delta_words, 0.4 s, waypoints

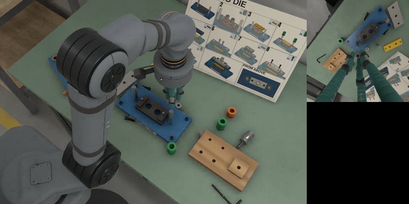R 27 785 441, 1 100 0, -79 1 61, 21. Camera 970, -4 88 48, 100 4 0

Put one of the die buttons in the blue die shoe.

R left 43 down 80 away 25 tipaway 0 close 20
